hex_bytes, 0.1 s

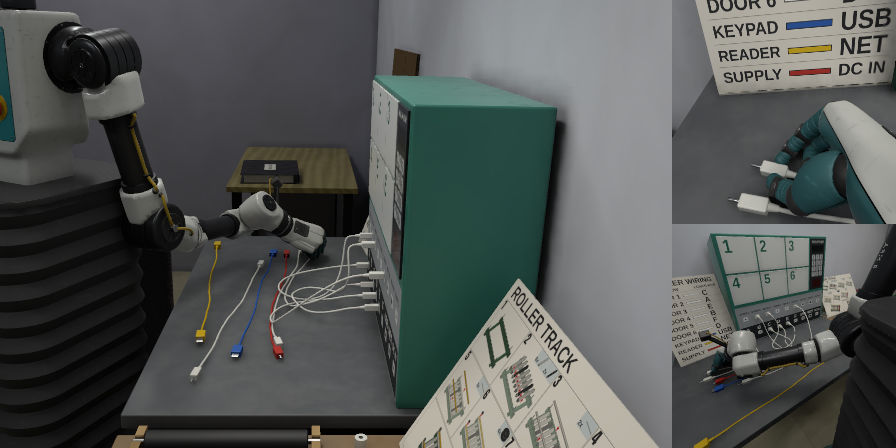R -47 553 1629, 10 76 65, 99 0 -15, 1, tips 16 35 123, 16 59 125, 6 44 65, -10 41 59, -21 41 53. Base. Camera 1386, 1 28 96, 100 -2 0

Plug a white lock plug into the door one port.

8178007EB800800800FFF80D8287F48107D87F4800800800800800800800800800800800800
